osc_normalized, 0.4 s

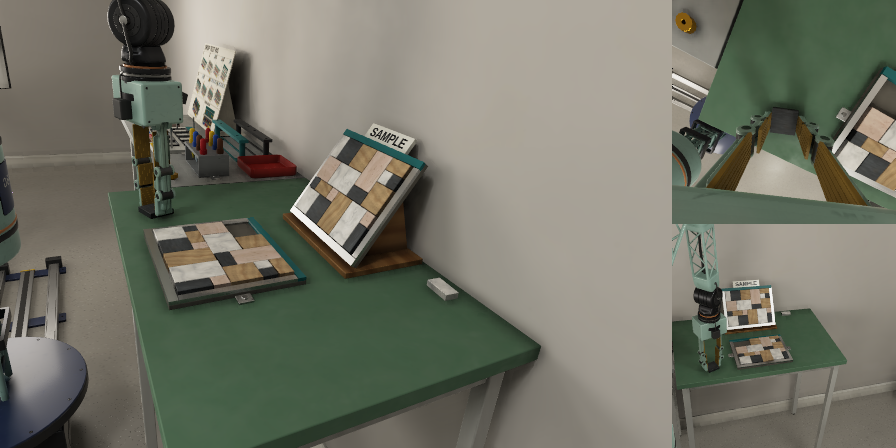R 429 -320 32, 0 0 -100, 34 -94 0, 50. Base. Camera 309 -1283 384, 46 80 -38, 88 -47 8

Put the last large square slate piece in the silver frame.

[0.106, -0.148, 0.170, -0.001, -0.001, -0.090, 0.48, 0.000, 0.000, 0.000]
